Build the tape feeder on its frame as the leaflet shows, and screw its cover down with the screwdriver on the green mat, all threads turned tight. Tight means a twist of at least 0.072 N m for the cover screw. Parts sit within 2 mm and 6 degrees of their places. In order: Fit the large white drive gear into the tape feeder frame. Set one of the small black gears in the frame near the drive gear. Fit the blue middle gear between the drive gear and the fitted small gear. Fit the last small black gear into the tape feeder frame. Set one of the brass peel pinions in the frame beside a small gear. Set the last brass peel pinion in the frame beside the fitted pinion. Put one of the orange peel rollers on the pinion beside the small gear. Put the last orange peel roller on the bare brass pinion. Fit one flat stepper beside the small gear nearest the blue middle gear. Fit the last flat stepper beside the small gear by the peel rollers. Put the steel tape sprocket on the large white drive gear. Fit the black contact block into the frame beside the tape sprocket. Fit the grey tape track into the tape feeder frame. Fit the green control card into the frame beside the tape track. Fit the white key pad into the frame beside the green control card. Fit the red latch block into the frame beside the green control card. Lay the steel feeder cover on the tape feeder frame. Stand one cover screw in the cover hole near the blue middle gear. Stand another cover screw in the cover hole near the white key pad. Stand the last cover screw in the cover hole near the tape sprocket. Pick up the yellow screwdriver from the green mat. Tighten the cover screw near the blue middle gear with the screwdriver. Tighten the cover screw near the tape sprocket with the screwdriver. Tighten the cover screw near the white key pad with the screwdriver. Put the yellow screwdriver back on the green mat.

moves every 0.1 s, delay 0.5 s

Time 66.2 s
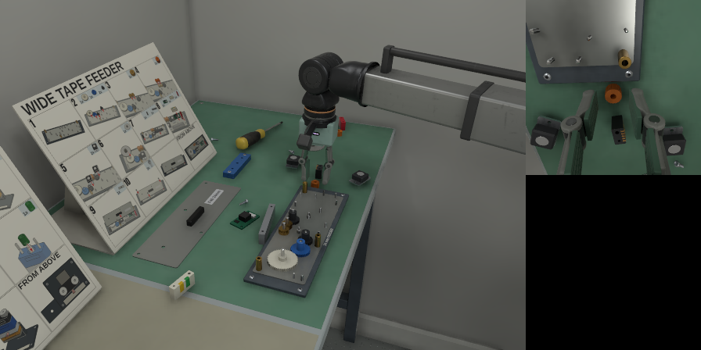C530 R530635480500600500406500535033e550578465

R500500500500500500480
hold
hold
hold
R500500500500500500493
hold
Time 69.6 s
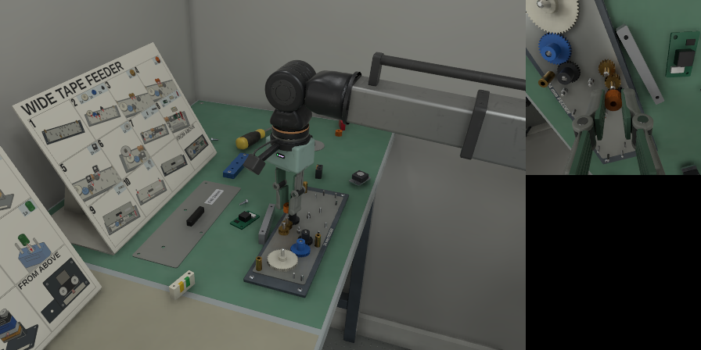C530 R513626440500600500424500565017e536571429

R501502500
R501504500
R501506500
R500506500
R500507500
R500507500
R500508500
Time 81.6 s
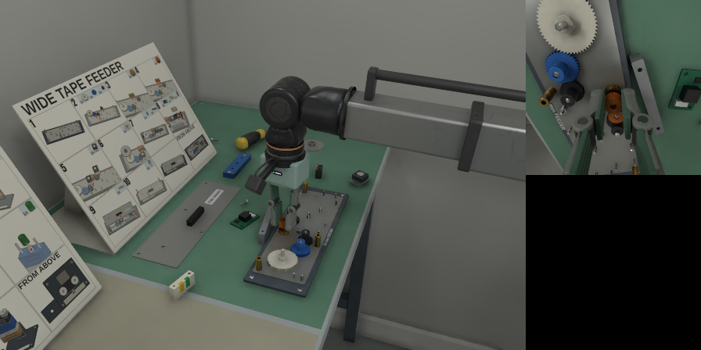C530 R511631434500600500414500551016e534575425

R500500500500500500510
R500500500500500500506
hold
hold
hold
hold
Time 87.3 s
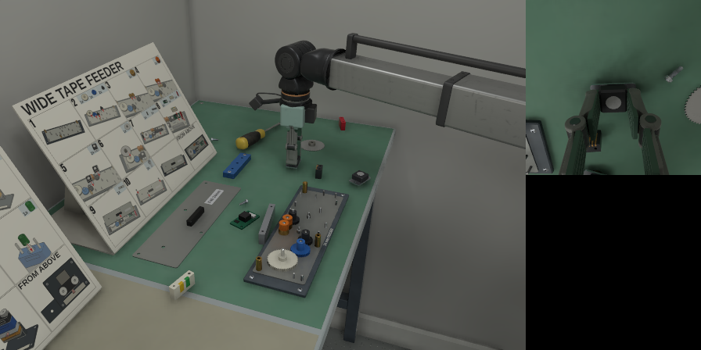C530 R520634505500600500527500596027e538577488

R500479499
R500471496500498500500
R501470485500491500500
R501475473500484500500
R501484463500479500500
R502491459500476500500
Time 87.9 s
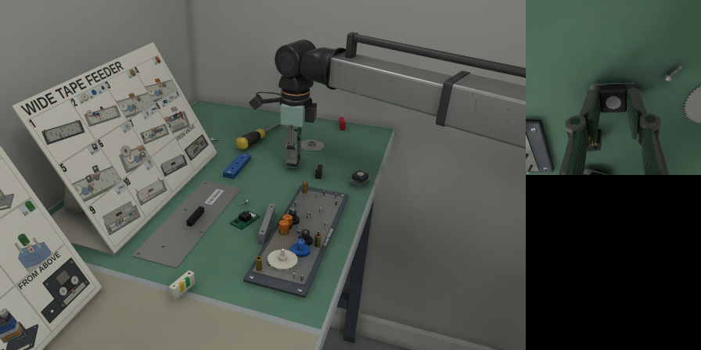C530 R520632505500600500527500596027e538575488

R502497459500475500500
R502499459499475500500
R502500458499475500500
R502500458499475500500
R502500458500475500500
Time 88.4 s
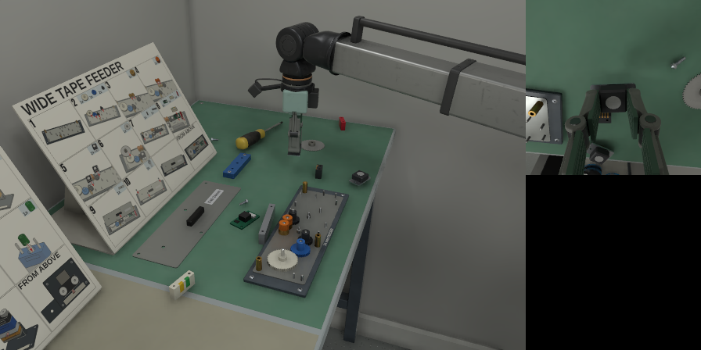C530 R520622496500600500510499599027e539567478

R502500458500475500500
R502500459500475500500
R502500458500475500500
R502500459500475500500
R502500458500475500500
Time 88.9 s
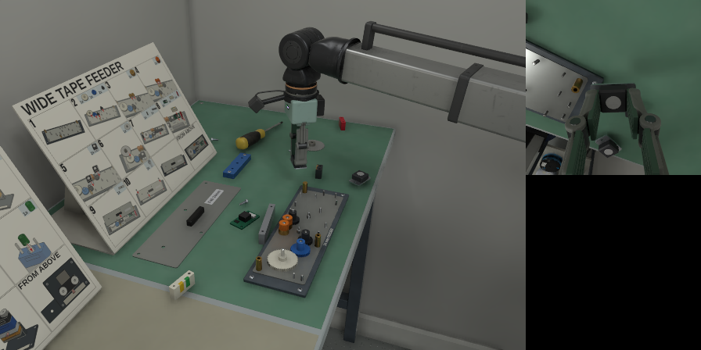C530 R521622481500600500478500598027e541567466

R502499458500475500500
R502499458500474500500
R502499458500474500500
R502500458499475500500
R502503459499475500500
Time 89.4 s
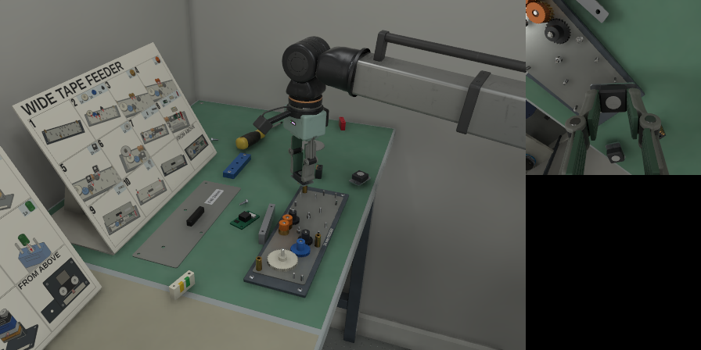C530 R522622463500600500445500584027e543567450

R502506460500476500500
R501511468500481500500
R501514477500487500500
R500514489500493500500
R500510495
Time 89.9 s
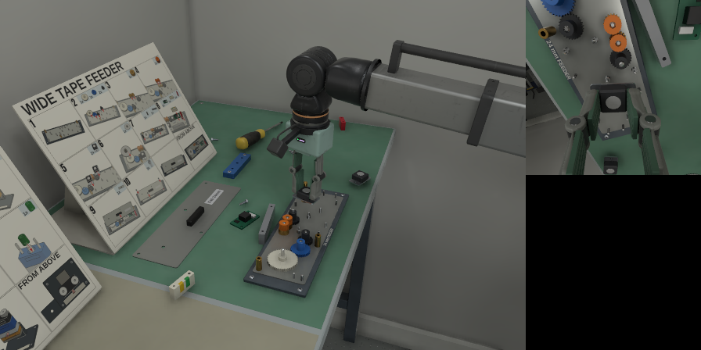C530 R522622446500600501419500559027e545567434

R500506498
hold
hold
hold
hold
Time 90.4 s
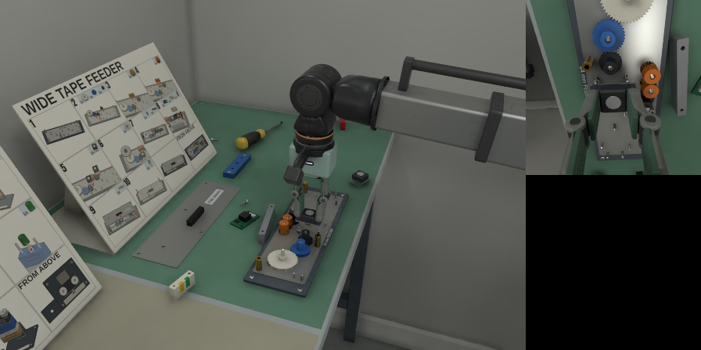C530 R523627434500600501407500536027e546571423

hold
R500501499499500501500
R500502499
R500505499
R500506499
R500507500
R500507500
R500506500
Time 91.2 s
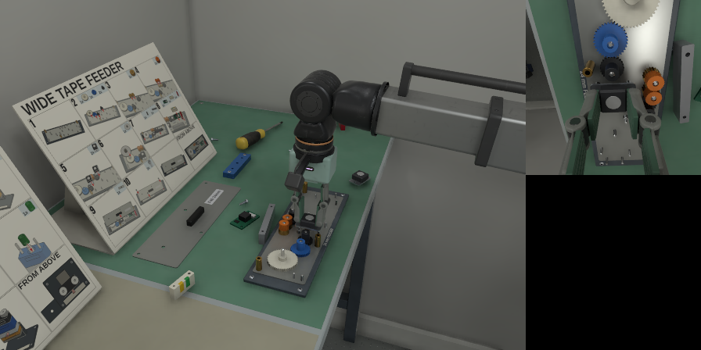C530 R523628434500600501407500536027e546572423

R500505500
hold
hold
hold
R500500500500500500510
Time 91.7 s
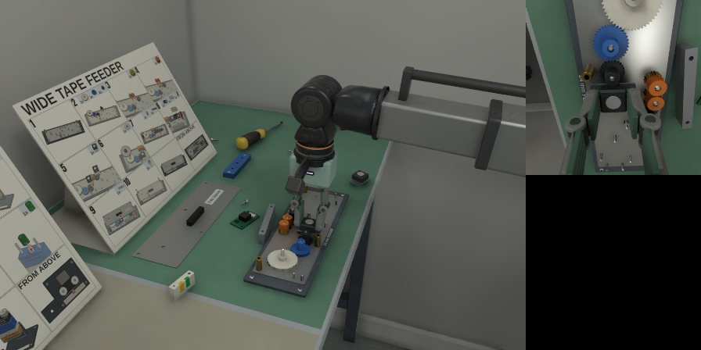C530 R523630433499600500407499536027e546574423

R500500500500500500509
hold
hold
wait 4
R500499500
R500495500
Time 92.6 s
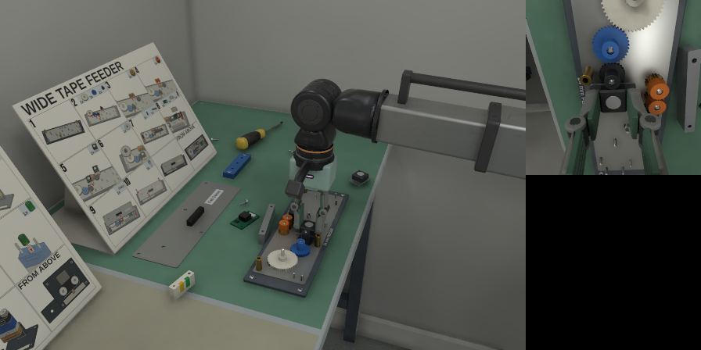C530 R523631433499600500407499536027e546575423

R501491501500501500500
R503485505500505500500
R506482510500510500500
R510484515500516500500
R512490519500521500500
R514496522500524499500
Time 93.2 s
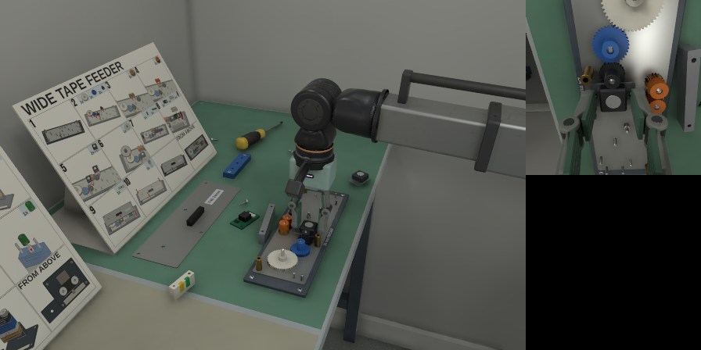C530 R523631433499600500407499536036e546574423

R515499523500525499500
R515500523500525500500
R515500523500525500500
R515500523500525500500
R514500523500525500503
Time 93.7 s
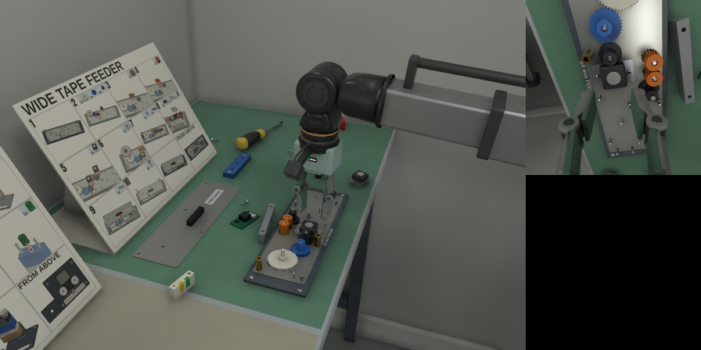C530 R526625437499600500413499550036e549570427

R515500523500525500500
R515500523500525500500
R515500523500525499500
R515500523500525499500
R514500523500525499500
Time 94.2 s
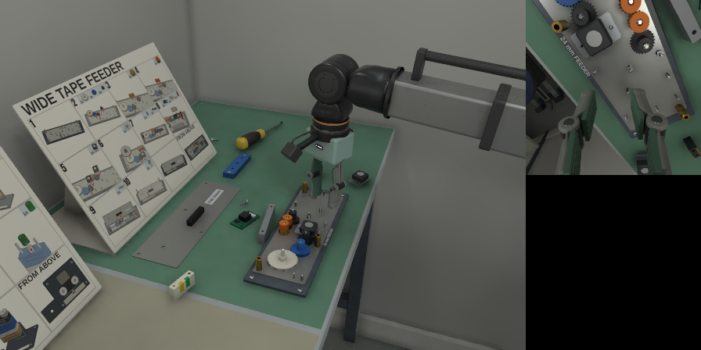C530 R532625447499600500436500577036e554570435

R515500524500525500500
R514500523500525500500
R515500523500525500500
R515500523500525500500
R515501523500525500500
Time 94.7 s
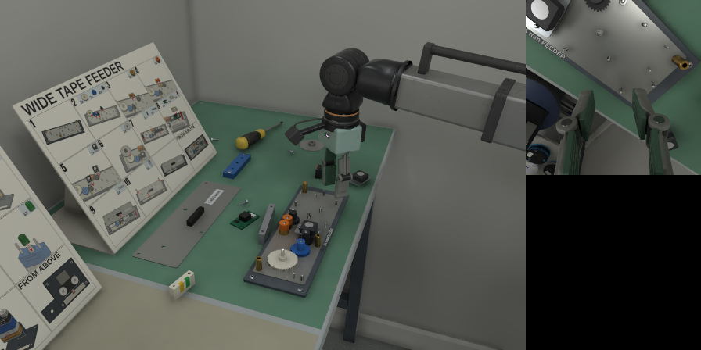C530 R538625456500600500467500594039e559570443

R515501523500525500500
R514500523500525500500
R515500523500525500500
R515500523500525500503
R515500523500525499500
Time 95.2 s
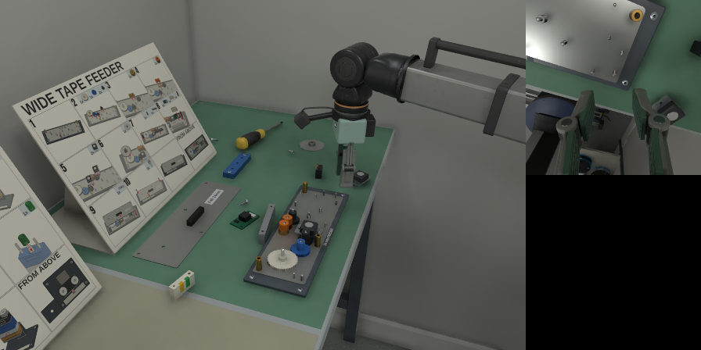C530 R544625466500600500503500600039e564570451

R514500523500525499500
R514501523500525500500
R513502521500523500500
R510505516500517500500
R506506510501511500500
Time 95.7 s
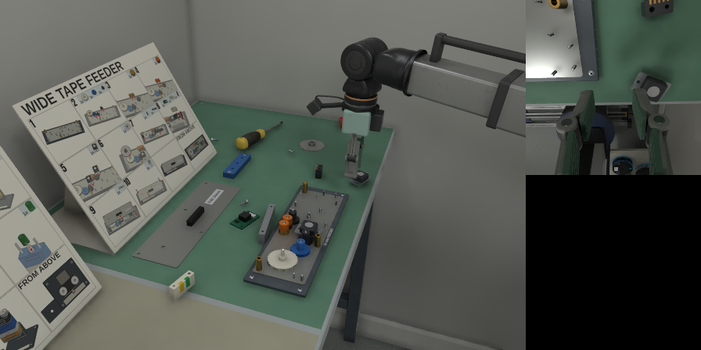C530 R550625476500600499541501591039e570570461

R503506505
hold
hold
hold
hold
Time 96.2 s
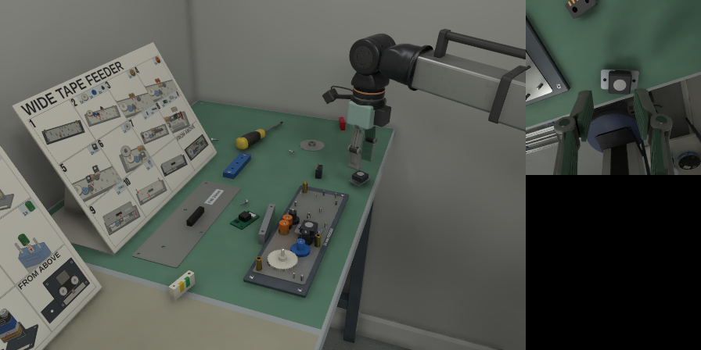C530 R555626485500600499567501574042e574571468

R500502499
R500504499
R500509499499500500500
R500512500
R500515500
R500515500
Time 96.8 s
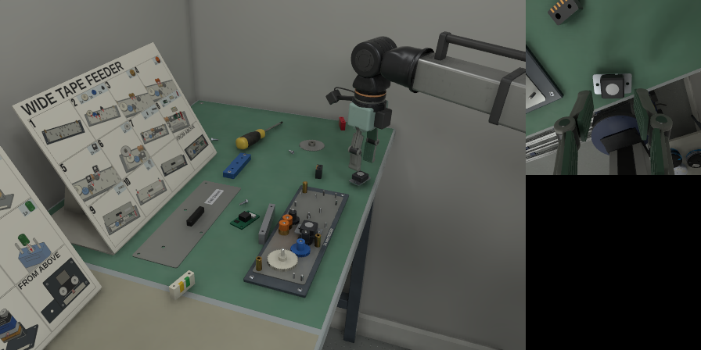C530 R556627486500600500569500572042e574572468

R500512500
R500508500
R500504500
hold
hold
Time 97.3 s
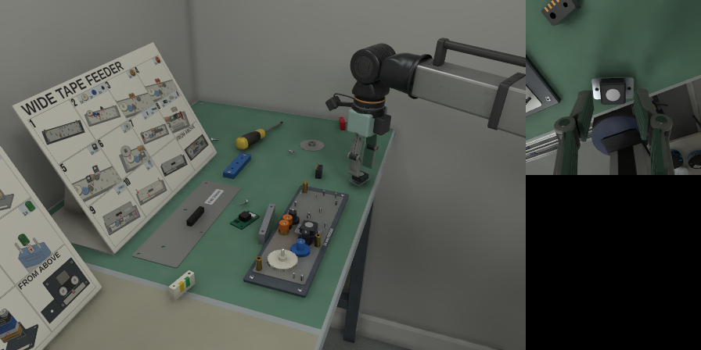C530 R556631485500600499569501572042e574574468

R500500500500500500480
hold
hold
hold
hold
hold
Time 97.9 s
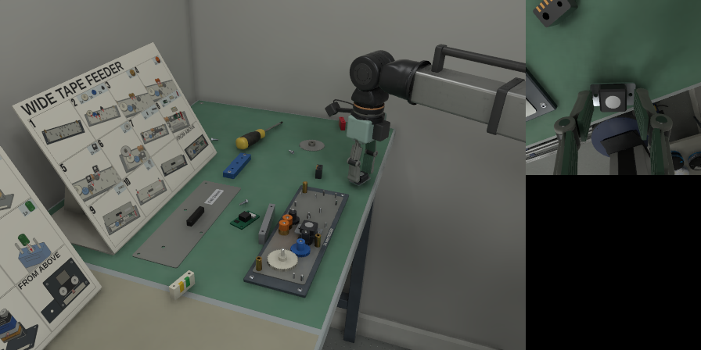C530 R556634485500600499569501572042e574577468

R500500500500500500492
hold
hold
R500496500
R500490500
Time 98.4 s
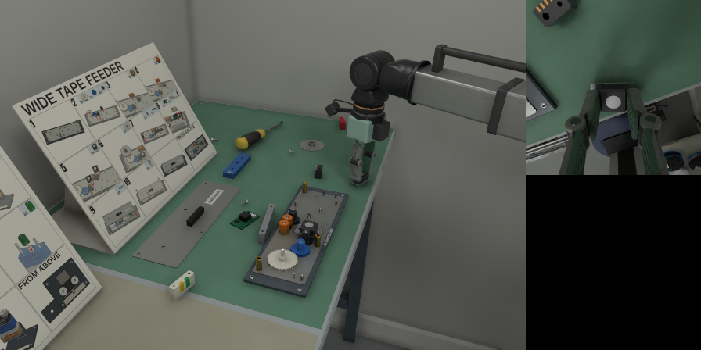C530 R556634485500600499569501572027e574577468

R499480500500501500500
R498472498500502500500
R491471491500508500500
R484475483500515499500
R477483477500521499500
R474491475500524500500
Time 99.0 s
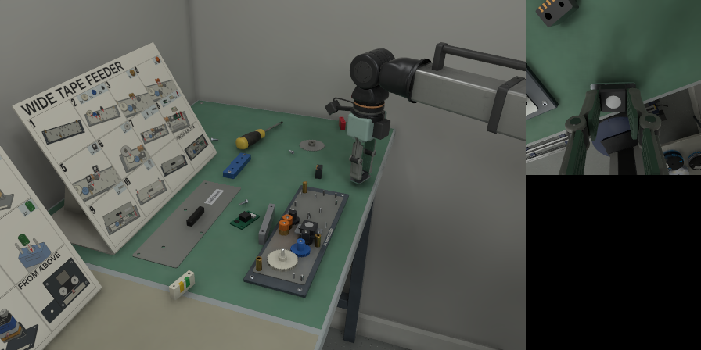C530 R556632485500600499569501572027e574577468

R473496474500524500500
R474498474500525500500
R474499473500524500500
R474500473500524501500
R473500473499524501500
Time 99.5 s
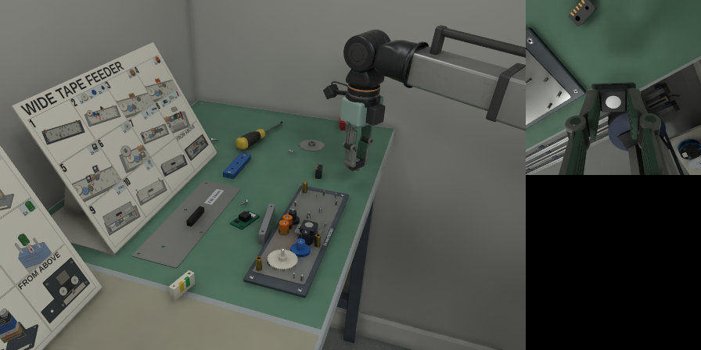C530 R551623480500600500581500559027e570568465

R473500474499525501500
R473500474499525500500
R474500473500525500500
R474500473500524500500
R474500473500524500500
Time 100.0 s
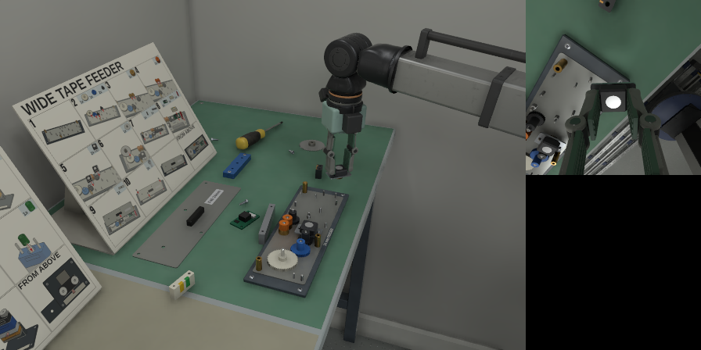C530 R539622468500600500597500525027e559567453

R473502474500524500500
R474505475500524500500
R479511480500519500500
R486514486500513500500
R493514492500507501500
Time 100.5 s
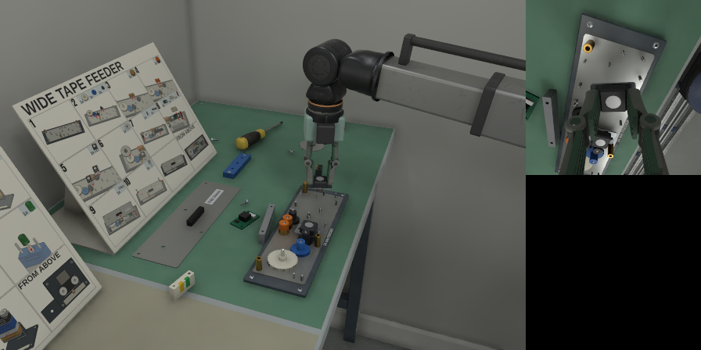C530 R529622458500600499600500494027e551567446

R497510496
hold
R500502500
hold
hold
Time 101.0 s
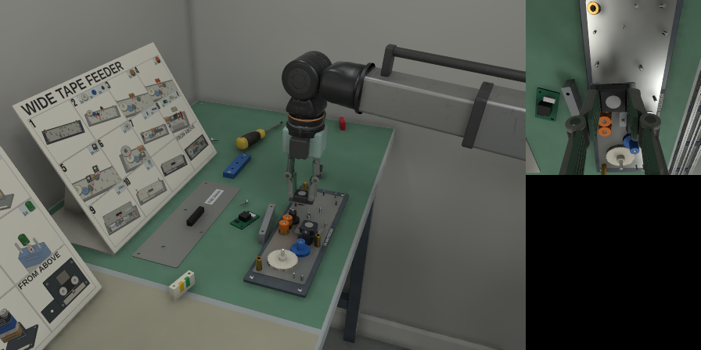C530 R520625450500600500594500467027e543569438

R500500500
hold
R500500499500500499500
R499500499500501499500
R499502498
R499504499
R500506499
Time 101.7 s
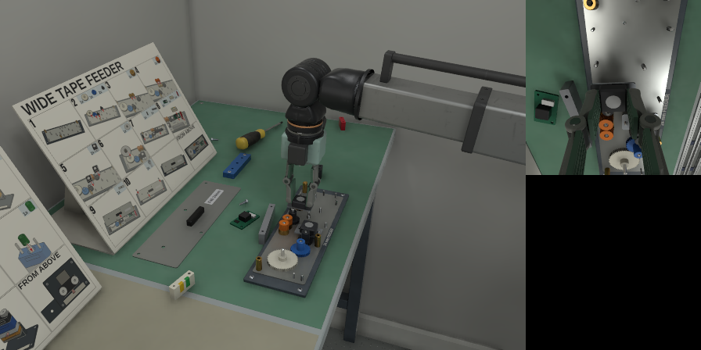C530 R520627449499600500594501465027e542572437

R500506500
R500507500
R500507500
R500506500
hold
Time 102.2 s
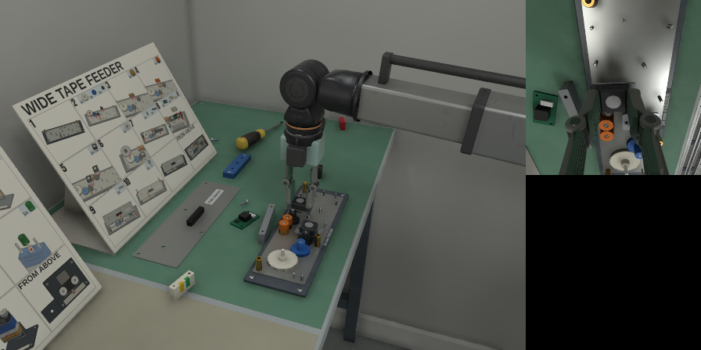C530 R520629449500600500593500464027e542573437

hold
hold
hold
R500500500500500500510
R500500500500500500509
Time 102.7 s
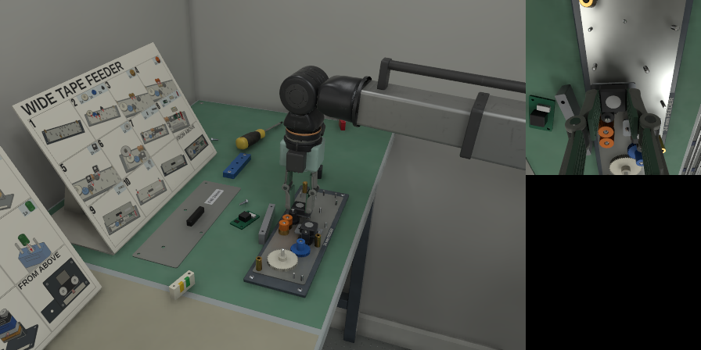C530 R520631449500600500593500464027e542575437

hold
hold
R500498500
R500494500
R501488505
R503482515
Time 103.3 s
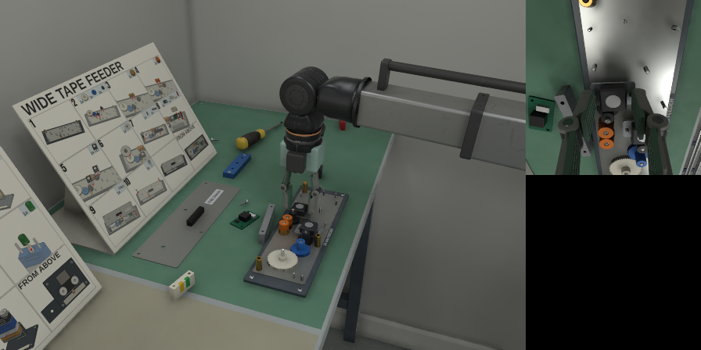C530 R520631449500600500593500464036e542575437

R505482531
R508488547
R510494560
R511499566
R511500568500500500497
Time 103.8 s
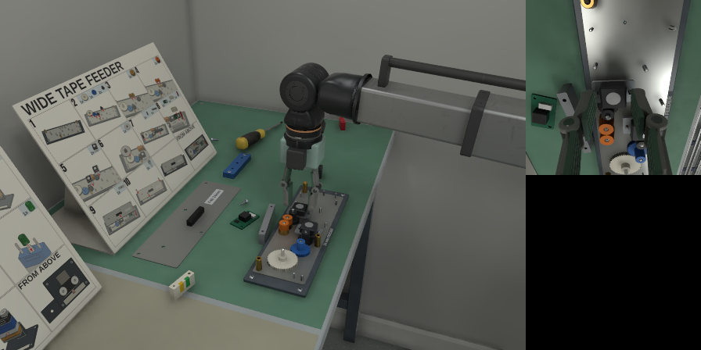C530 R520629449500600500593500464036e542574437

R512500568
R512500568
R512500568
R512500569
R512500569
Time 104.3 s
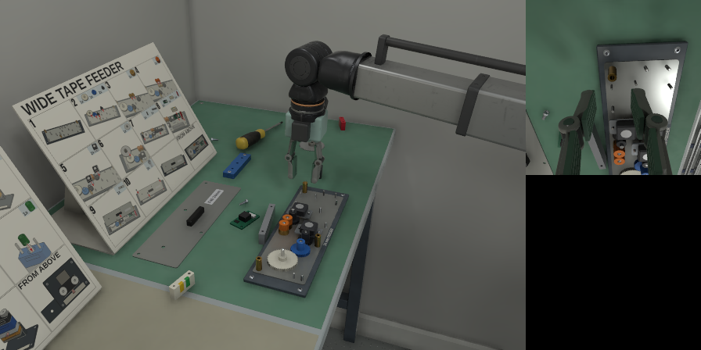C530 R523625470500600499593500464036e544569454

R512500569
R512501568
R511501566
R511502563
R509503552
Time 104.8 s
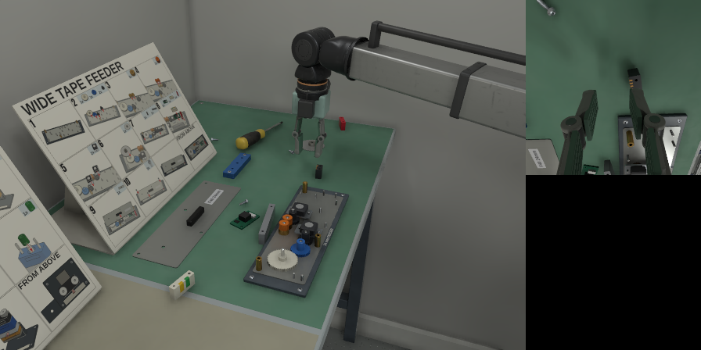C530 R528625501500600499593500464033e547569485

R506506533
R503506516
hold
hold
hold
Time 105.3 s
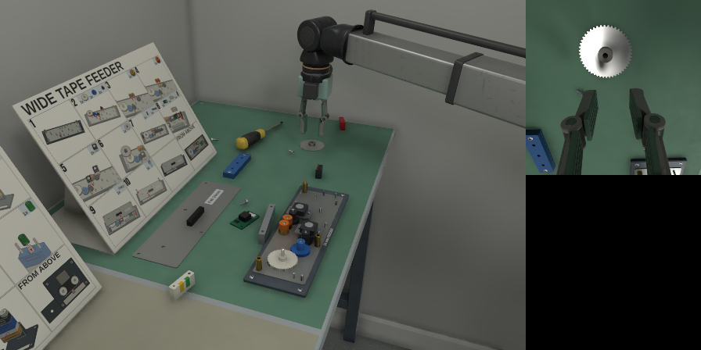C530 R532625525500600499593500464033e549570505

hold
R499502500
R499505500
R499509501500500499500
R500514501
R500517500
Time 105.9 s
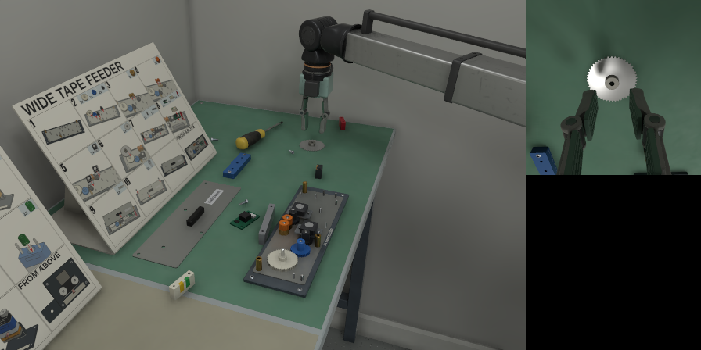C530 R533627531500600500593500464033e550571513

R500518500
R500517500
R500515500
R500512500
R500508500
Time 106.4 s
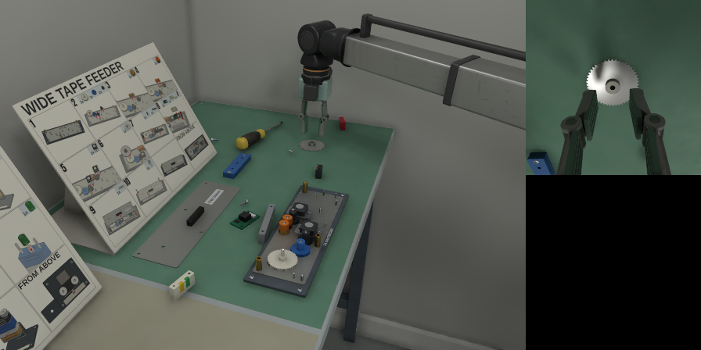C530 R533630532500600500593499464033e549573513

hold
R500502500
R500501500500500500479
hold
hold
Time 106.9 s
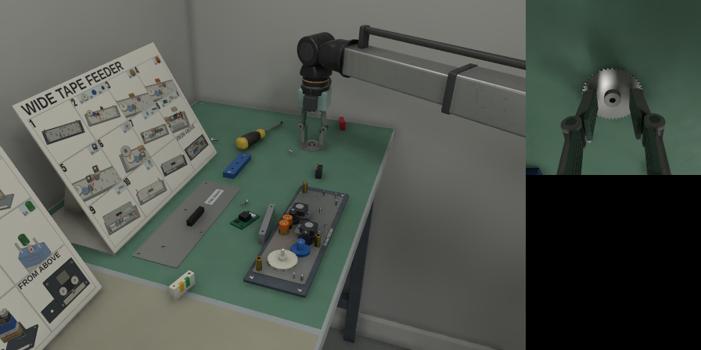C530 R533637532501600500593499464033e549580513

hold
hold
hold
R500500500500500500493
R500500500500500500504
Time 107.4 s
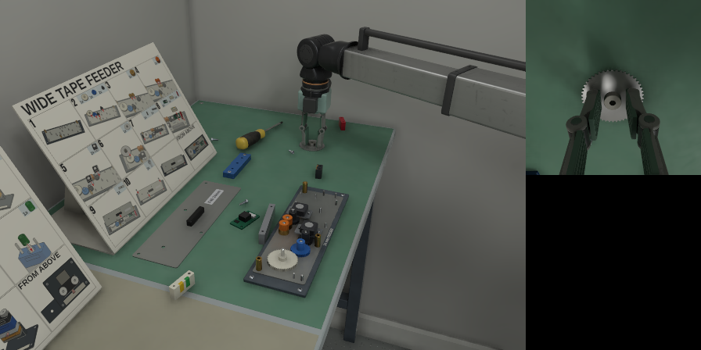C530 R533637532501600500593499464017e549580513

hold
hold
hold
hold
R500495500
R500490500
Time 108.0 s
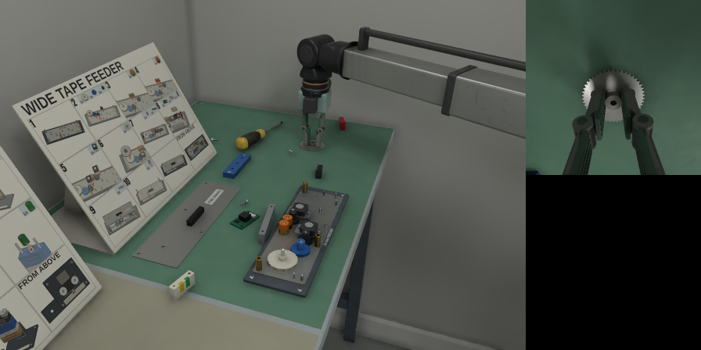C530 R533637532501600500593499464017e549580513

R500480500
R499472497
R497469486
R494470471
R491480455
R488489442
R487495435
R486498432
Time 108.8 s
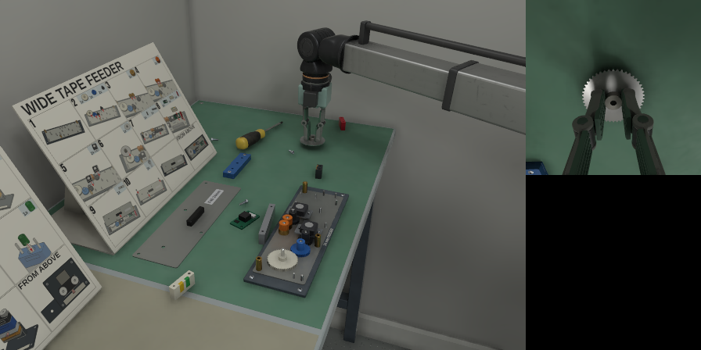C530 R533632531501600500593499464017e549576513

R487499432
R487500432
R486500431
R486500431
R486500431
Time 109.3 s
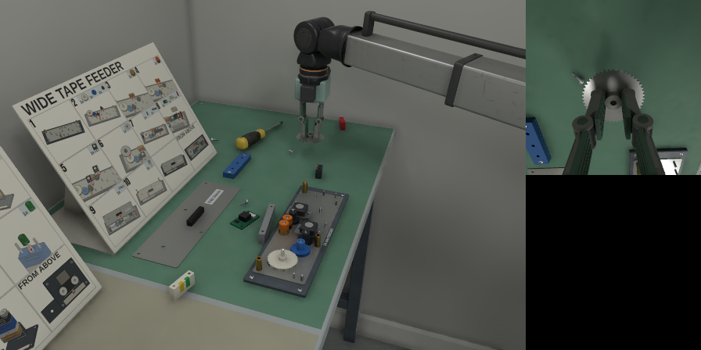C530 R529624514501600500593499464017e547569496

R487500431
R486500431
R486500432
R486500432
R487500432
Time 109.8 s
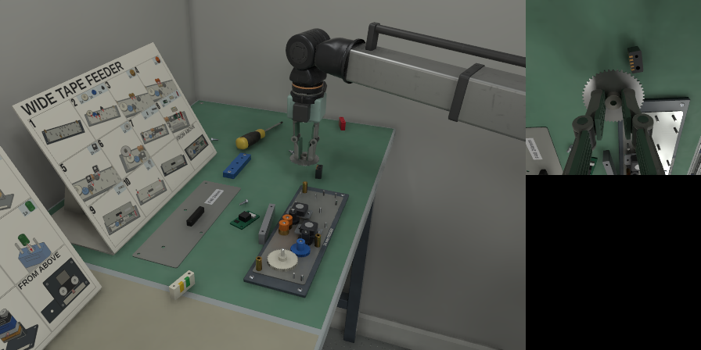C530 R524624486501600500593499464017e543569470

R487500431
R487500431
R486500431
R486500432
R487501437
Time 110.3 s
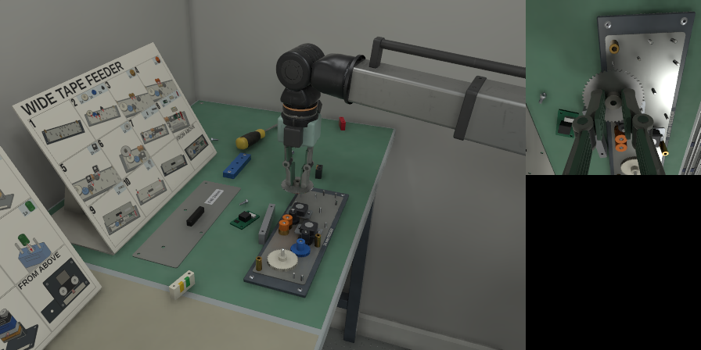C530 R518624457501600500593499464017e540569445

R489503444
R493505462
R496506479
hold
hold
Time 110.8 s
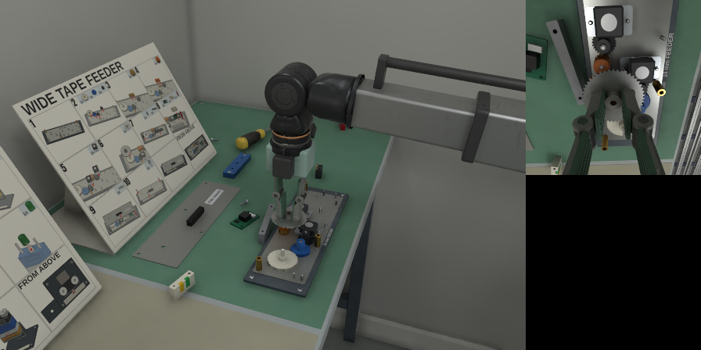C530 R513624429501600500593499464017e536569420

hold
R500500500
hold
hold
R500501500
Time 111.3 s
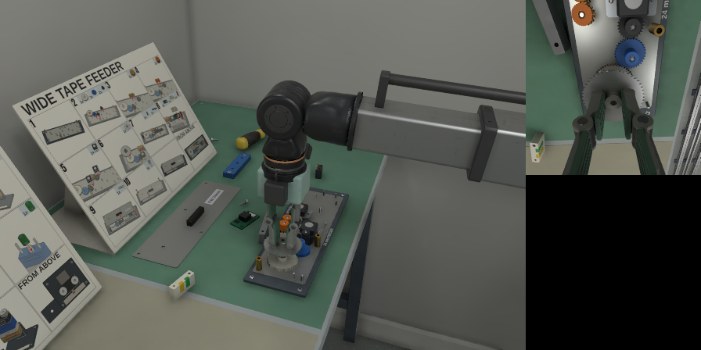C530 R510626414501600500593499464017e534570407

R500502500
R500503500
R500505500
R501506500
R501506500
R500506500
R500507500
R500507500
